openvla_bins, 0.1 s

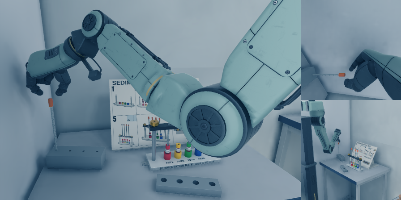R -304 -26 580, -33 56 76, -92 -3 -38, 18, tips 20 30 148, 20 82 150, 8 52 89, -14 48 80. Base. Camera 394, 2 -96 -27

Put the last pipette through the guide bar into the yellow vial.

128 130 129 128 128 128 36 128 129 128 128 126 128 128 128 128 128 128 128 128 128 128
